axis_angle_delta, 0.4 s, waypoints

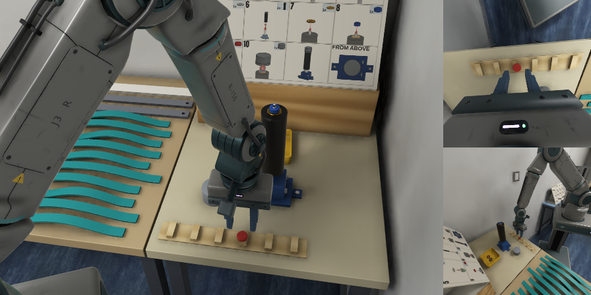R 282 -380 61, 0 0 -100, 41 91 0, 34. Base. Camera -243 -248 762, 72 -14 -68, -24 -97 -5

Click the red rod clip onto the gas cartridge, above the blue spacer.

position: -0.1 0.0 -3.6; rotation: -0.76 0.07 -0.64 0.2
base: 0.0 0.0 0.0
